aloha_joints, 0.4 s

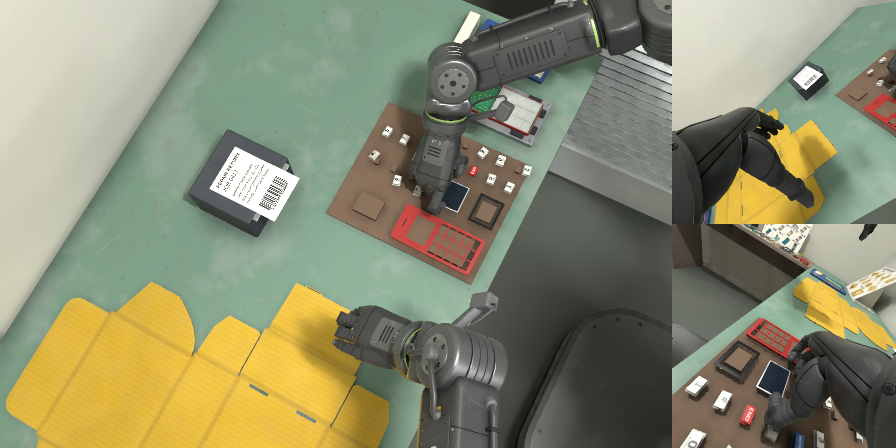R joints 75 32 -93 70 122 -65 -59, 520 -92 827, -25 0 -97, 1 100 0, 30, tips 13 10 91, 13 69 92, 5 36 62, -8 34 56, -18 33 50. L joints 120 55 -115 127 67 -69 78, 484 177 1011, 0 0 -100, -100 0 0, 81, tips 13 10 103, 18 -89 104, 3 -90 105, -11 -90 102, -24 -88 86. Torso joints 681. Camera 378 309 2010, 22 -22 -95, -88 -47 -9
[2.096, 0.951, -1.999, 2.220, 1.176, -1.206, 1.358, 1.00, 0.013, 0.010, 0.103, 0.018, -0.089, 0.104, 0.003, -0.090, 0.105, -0.011, -0.090, 0.102, -0.024, -0.088, 0.086, 1.317, 0.556, -1.620, 1.226, 2.131, -1.138, -1.027, 0.38, 0.013, 0.010, 0.091, 0.013, 0.069, 0.092, 0.005, 0.036, 0.062, -0.008, 0.034, 0.056, -0.018, 0.033, 0.050, 0.681]

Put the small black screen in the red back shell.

[2.096, 0.952, -1.999, 2.219, 1.176, -1.206, 1.358, 1.00, 0.013, 0.010, 0.103, 0.018, -0.089, 0.104, 0.003, -0.090, 0.105, -0.011, -0.090, 0.102, -0.024, -0.088, 0.086, 1.309, 0.550, -1.620, 1.220, 2.127, -1.136, -1.033, 0.38, 0.013, 0.009, 0.091, 0.012, 0.069, 0.092, 0.005, 0.036, 0.061, -0.008, 0.034, 0.056, -0.017, 0.033, 0.049, 0.681]
